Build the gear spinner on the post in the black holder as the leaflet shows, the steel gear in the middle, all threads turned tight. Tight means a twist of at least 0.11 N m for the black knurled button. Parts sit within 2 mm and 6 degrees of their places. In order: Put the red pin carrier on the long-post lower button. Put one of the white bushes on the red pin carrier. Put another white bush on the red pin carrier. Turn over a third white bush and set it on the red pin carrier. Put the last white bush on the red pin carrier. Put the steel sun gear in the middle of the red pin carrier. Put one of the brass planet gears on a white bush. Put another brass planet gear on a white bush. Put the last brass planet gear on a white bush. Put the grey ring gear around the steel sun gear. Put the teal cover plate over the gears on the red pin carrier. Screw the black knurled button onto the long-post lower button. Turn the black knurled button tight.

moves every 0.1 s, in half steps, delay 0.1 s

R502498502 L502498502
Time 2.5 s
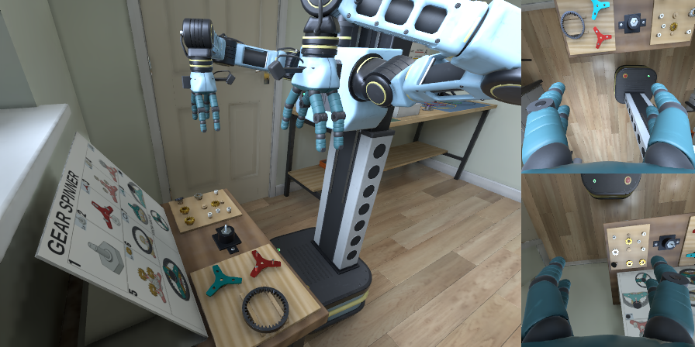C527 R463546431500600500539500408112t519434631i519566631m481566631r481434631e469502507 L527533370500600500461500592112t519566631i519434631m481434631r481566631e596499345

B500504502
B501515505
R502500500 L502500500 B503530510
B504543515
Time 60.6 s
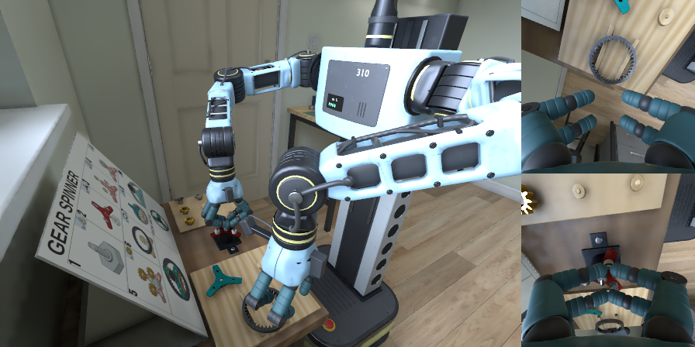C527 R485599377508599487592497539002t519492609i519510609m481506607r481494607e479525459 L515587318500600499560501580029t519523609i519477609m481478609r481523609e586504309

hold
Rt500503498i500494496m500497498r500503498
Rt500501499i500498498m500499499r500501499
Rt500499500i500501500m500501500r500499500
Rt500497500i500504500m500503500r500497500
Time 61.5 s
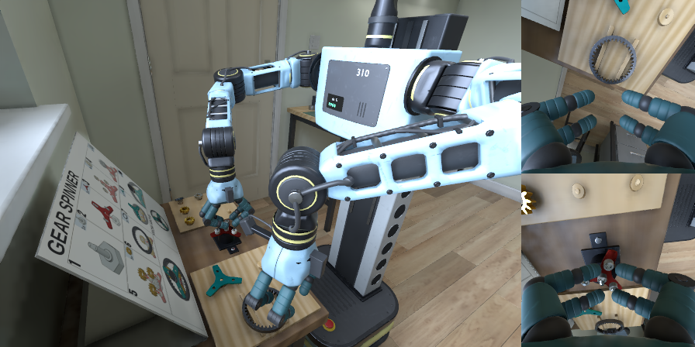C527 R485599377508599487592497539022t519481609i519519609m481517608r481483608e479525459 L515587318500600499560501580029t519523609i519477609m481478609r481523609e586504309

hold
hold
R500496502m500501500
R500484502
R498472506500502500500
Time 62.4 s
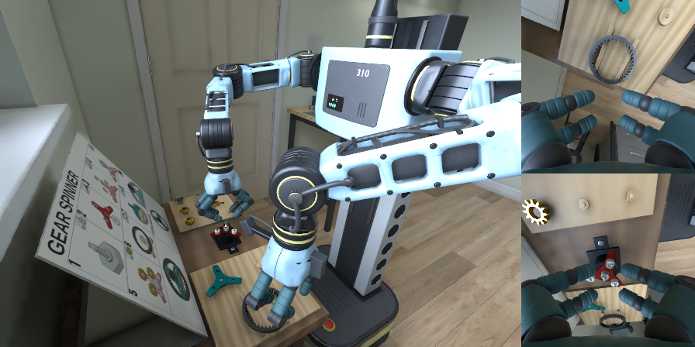C527 R482594381508599486594498535027t519478609i519522609m481521609r481479609e478522462 L515587318500600499560501580029t519523609i519477609m481478609r481523609e586504309

R423504603498540502500
R419508609500542502500
R419510611500542502500e499496600
R419512609500542502500e503494590
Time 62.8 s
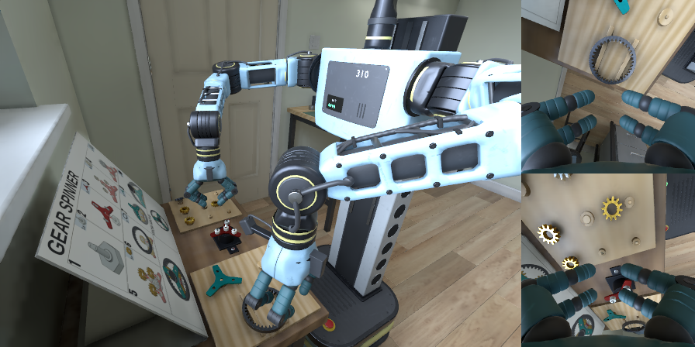C527 R470595395503599484599499515027t519478609i519522609m481521609r481478609e475521476 L515587318500600499560501580029t519523609i519477609m481478609r481523609e586504309

R423514607500540502500e507492584
R429520599500536502500
R447528575500528502500
R467532548500518502500
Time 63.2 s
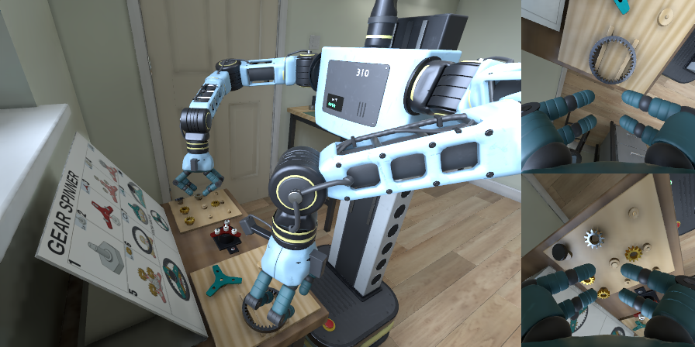C527 R458597411499599483600500494027t519478609i519522609m481521609r481478609e476520490 L515587318500600499560501580029t519523609i519477609m481478609r481523609e586504309

R484528524
R494516510500504500500
hold
hold
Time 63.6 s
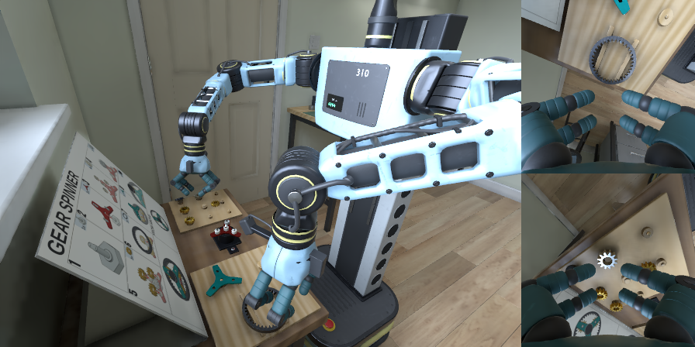C527 R455601415498599483599500488027t519478609i519522609m481521609r481478609e477521494 L515587318500600499560501580029t519523609i519477609m481478609r481523609e586504309

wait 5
R502498500
hold
hold
R502506500
R500512500
R500518500
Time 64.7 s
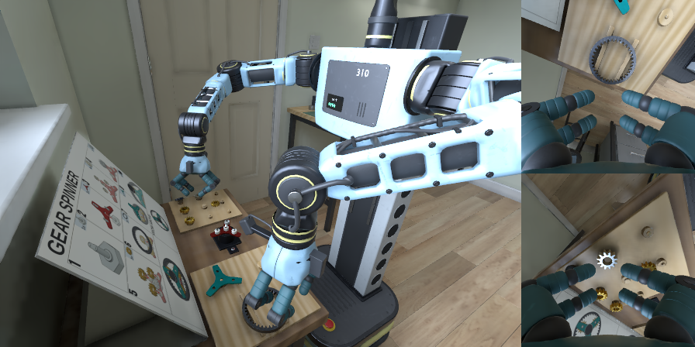C527 R455601415498598483599500488027t519478609i519522609m481521609r481478609e477521494 L515587318500600499560501580029t519523609i519477609m481478609r481523609e586504309

R500518502
hold
R502506502
hold
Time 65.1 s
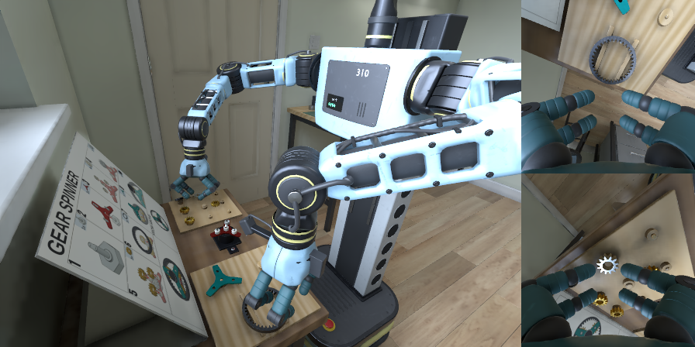C527 R455604415498599483599500488027t519478609i519522609m481521609r481478609e477523493 L515587318500600499560501580029t519523609i519477609m481478609r481523609e586504309

hold
hold
Rt500505500i500495500m500495500r500510500
hold
Rt500505500i500495500r500505500
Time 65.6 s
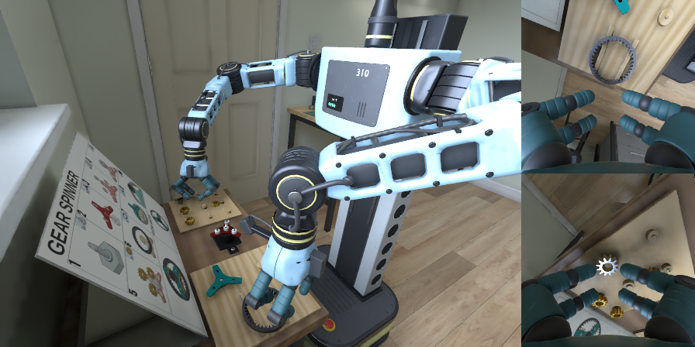C527 R455604415498599483599500488023t519481609i519520609m481519609r481482609e477523493 L515587318500600499560501580029t519523609i519477609m481478609r481523609e586504309

Rt500505500i500495500m500495500r500503500
Rt500505500i500495500m500495500r500502500
Rt500501499i500498499m500498499r500503499
Rt500503497i500494496m500497497r500505497
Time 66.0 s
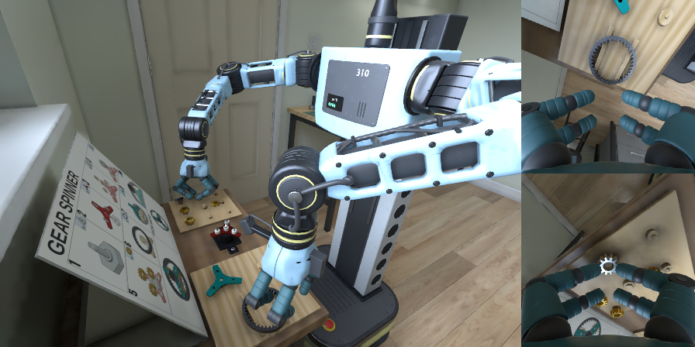C527 R455604415498599483599500488015t519485610i519516610m481514609r481487609e477523493 L515587318500600499560501580029t519523609i519477609m481478609r481523609e586504309

Ri500494495m500497497
Rt500505497i500492495m500496497r500505497
Rt500506497m500496498r500504498
Ri500491495
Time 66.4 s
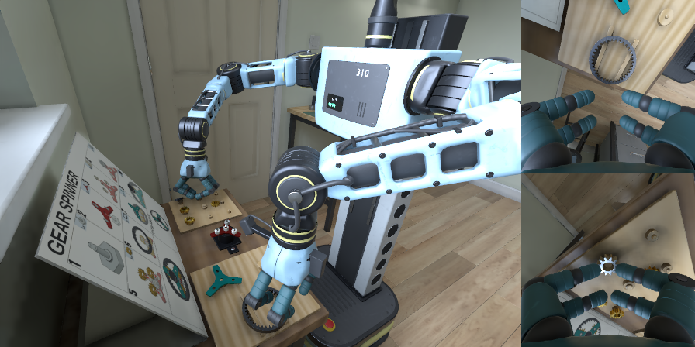C527 R455604415498599483599500488015t519484609i519516609m481510606r481492606e477523493 L515587318500600499560501580029t519523609i519477609m481478609r481523609e586504309

Rt500507496i500490494m500497499r500503499
hold
Ri500489493m500498499r500503498
hold
R502496500
R502488500
R502472500t500506497i500492495m500501501r500499501
R500448502t500504498i500494497m500503502r500497502
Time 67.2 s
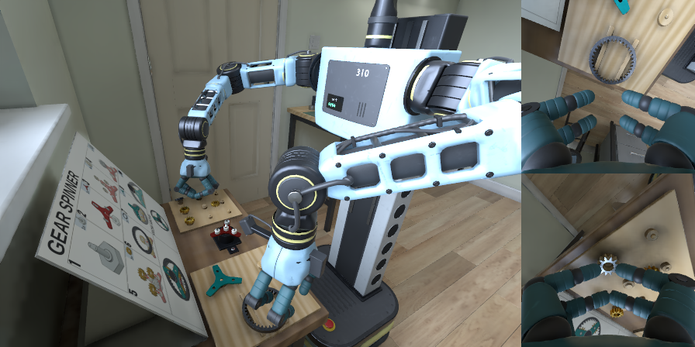C527 R455604415498599483599500488015t519485609i519516609m481508605r481495605e477523493 L515587318500600499560501580029t519523609i519477609m481478609r481523609e586504309

R510434488
R526432462500496500500
R545446432500492500500i500493496m500499500r500500499e489478450
R561466407502490500500i500494496m500501500r500499500
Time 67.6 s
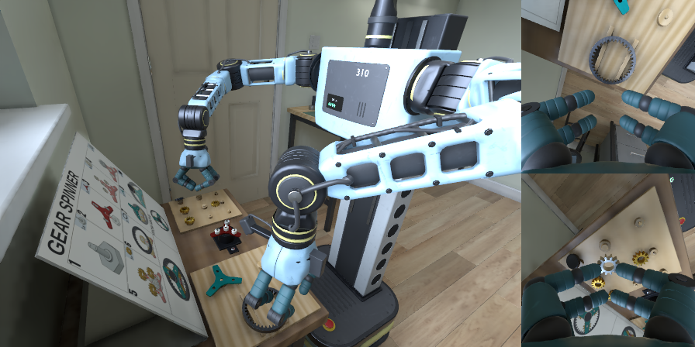C527 R458594411498598483599500490015t519485609i519516610m481510607r481492606e476519492 L515587318500600499560501580029t519523609i519477609m481478609r481523609e586504309

R569482391500488500500m500501500
R575494385500488500500m500501500r500500501
R577498383500488500500i500493496
R579498383500488500500m500499500r500501500
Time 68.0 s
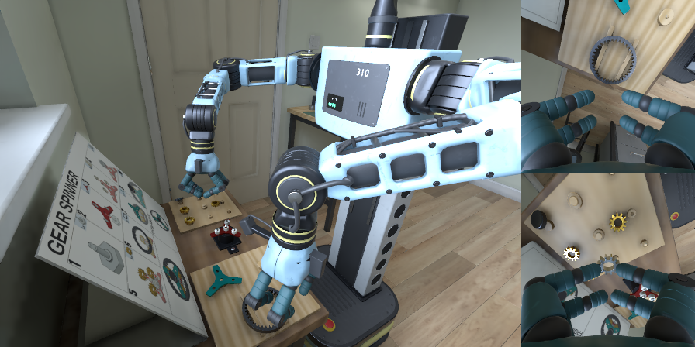C527 R467592396499599483600500495015t519485609i519516610m481511607r481492607e475519481 L515587318500600499560501580029t519523609i519477609m481478609r481523609e586504309

R577498385500488500500t500505497i500492495m500498499r500502499e517504384
R575498387500488500500t500506496i500490494m500497498r500503498
R565504403500490500500i500490493m500496498r500503497
R547514429498492500500t500507496i500489493m500497498r500503498
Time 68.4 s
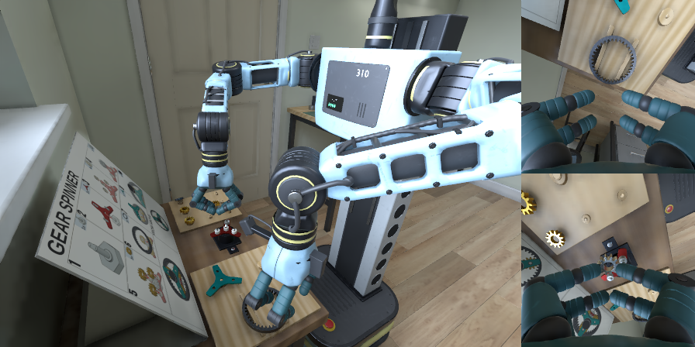C527 R478592378501599484600500501015t519485609i519516610m481509606r481494606e477520464 L515587318500600499560501580029t519523609i519477609m481478609r481523609e586504309

R532518458t500507495i500488492m500497498r500503498
Rt500507496m500498499r500502499
Ri500489493
R502502500t500505497i500492495m500501501r500499501
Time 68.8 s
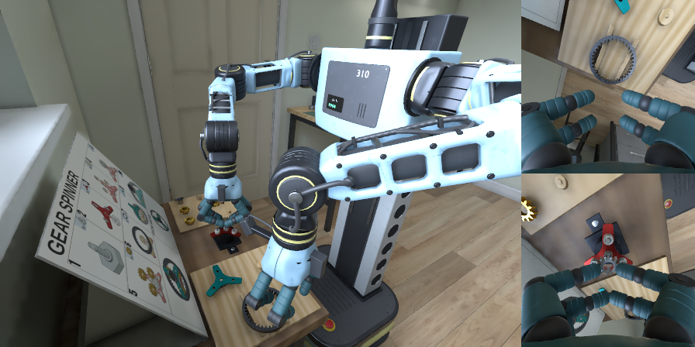C527 R483594371501599484600499504015t519485609i519516610m481508605r481495605e480522454 L515587318500600499560501580029t519523609i519477609m481478609r481523609e586504309

Rt500503498i500494496m500503502r500497502
Rm500503502r500497502
hold
hold
hold
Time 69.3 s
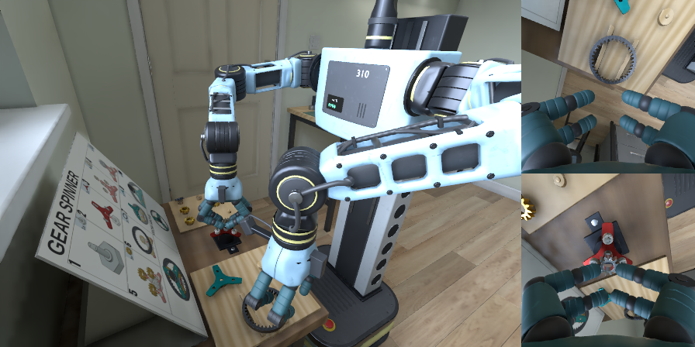C527 R483594370501599484600500504015t519485609i519516610m481511607r481492607e480522454 L515587318500600499560501580029t519523609i519477609m481478609r481523609e586504309

Rt500504498m500500499r500500499
R500498504i500493496
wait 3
R500506504502500500500
R500514504504500500500
R502518504506500500500
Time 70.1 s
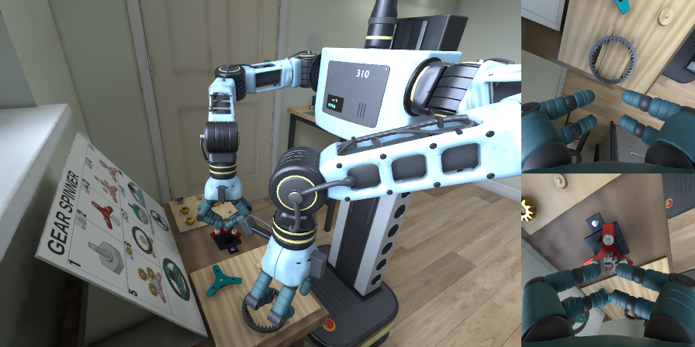C527 R483595371501599484600500504015t519485609i519516610m481511606r481492606e480522454 L515587318500600499560501580029t519523609i519477609m481478609r481523609e586504309

R500518504
R502514504
R500512504
R500510502
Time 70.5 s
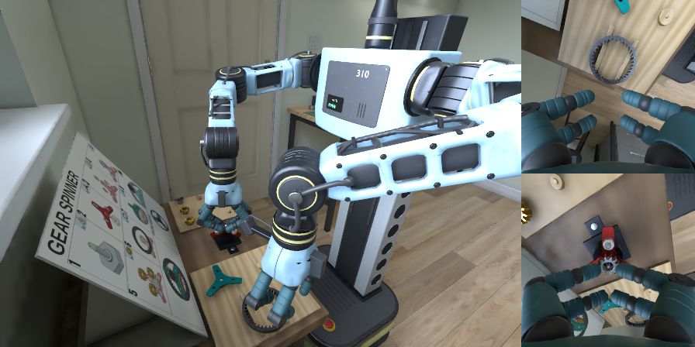C527 R483598371501599486600499504015t519485609i519516610m481511606r481492606e481523453 L515587318500600499560501580029t519523609i519477609m481478609r481523609e586504309

R500510502
R502508502
hold
hold
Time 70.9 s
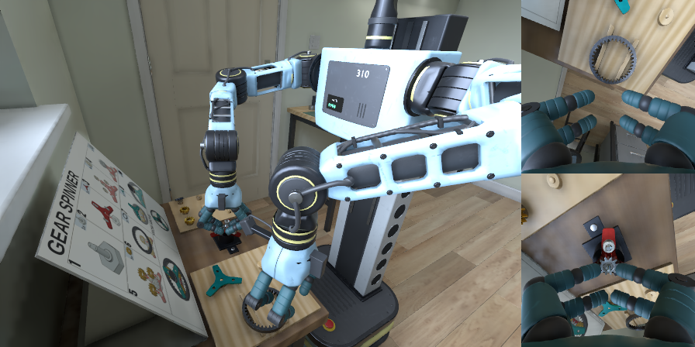C527 R483599371501599486600499504015t519485609i519516610m481511606r481492606e481524453 L515587318500600499560501580029t519523609i519477609m481478609r481523609e586504309

hold
hold
hold
hold
hold
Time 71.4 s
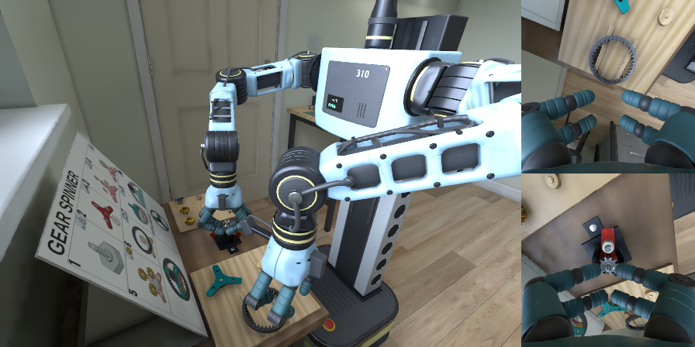C527 R483599371501599486600499504015t519485609i519516610m481511606r481492606e481524453 L515587318500600499560501580029t519523609i519477609m481478609r481523609e586504309

hold
hold
hold
hold
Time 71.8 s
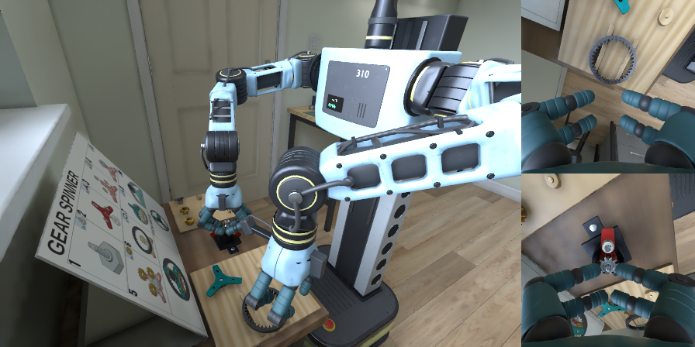C527 R483599371501599486600499504015t519485609i519516610m481511606r481492606e481524453 L515587318500600499560501580029t519523609i519477609m481478609r481523609e586504309

Rt500503498i500495497
Rt500501499i500498499
Rt500499500i500501500m500501500r500499500
Rt500496500i500504500m500503500r500497500
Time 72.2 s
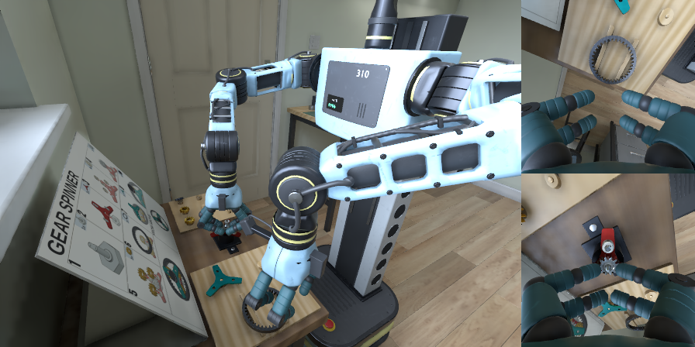C527 R483599371501599486600499504016t519485609i519516610m481511606r481492606e481524453 L515587318500600499560501580029t519523609i519477609m481478609r481523609e586504309

Rt500495500i500505500m500505500r500495500
Rt500497500i500503500m500506501r500491501
Rm500505502r500492502
Rm500504502r500494502
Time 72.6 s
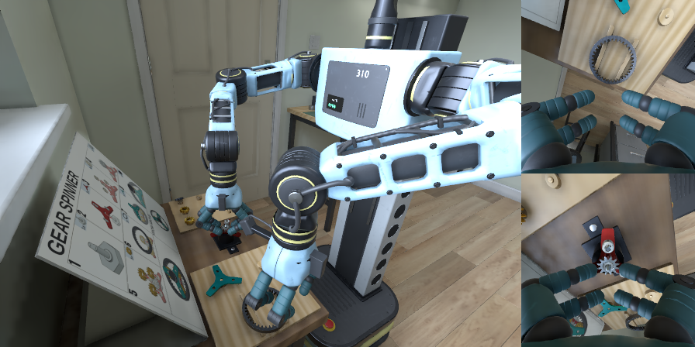C527 R483599371501599486600499504024t519480609i519520610m481516607r481486607e481524453 L515587318500600499560501580029t519523609i519477609m481478609r481523609e586504309

R500496502r500496502
R500482502m500502501
R494468504500504500500
R470466516500518500500
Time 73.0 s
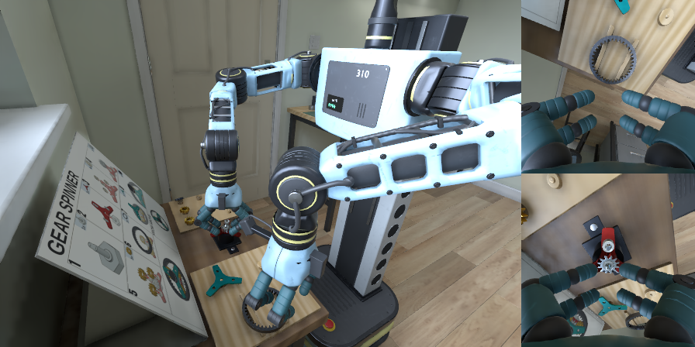C527 R483598371501599486600499504024t519480609i519520610m481519608r481481609e481524453 L515587318500600499560501580029t519523609i519477609m481478609r481523609e586504309

R438472531498536500500i500499499
R407488547496556500500e482488542
R385502557496568502500
R375512561496574502500
